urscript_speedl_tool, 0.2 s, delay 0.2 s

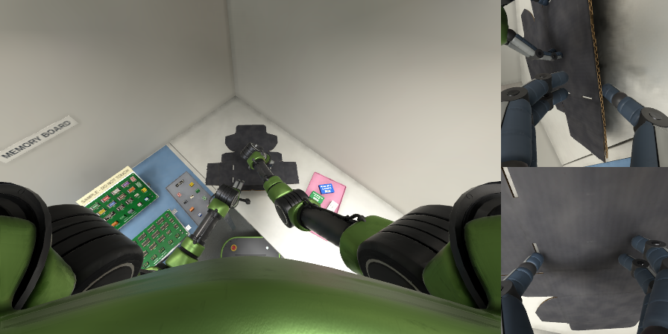R 61 920 475, -4 98 17, -100 -3 -8, 100, tips 0 -60 145, 12 63 146, -12 50 147. L -55 870 320, 24 68 69, -22 73 -65, 40, tips 0 29 145, 12 -28 147, -12 -28 147. Base. Head 0 63. Camera 938, 0 89 45, 100 0 0

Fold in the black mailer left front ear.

speedl(in_tool([0.000, 0.000, 0.000, 0.00, 0.00, 0.00]), a=5) # right
rq_move(80) # right
set_thumb([0.000, -0.011, -0.001]) # right
set_index([0.000, 0.005, 0.000]) # right
set_middle([0.000, 0.008, 0.000]) # right
speedl(in_tool([-0.045, -0.084, 0.092, 0.00, 0.00, 0.00]), a=5) # left
rq_move(174) # left
set_thumb([0.000, 0.000, 0.000]) # left
set_index([0.000, 0.000, 0.000]) # left
set_middle([0.000, 0.000, 0.000]) # left
set_base([0.000, 0.000, 0.00])
set_head([0.00, 0.00])
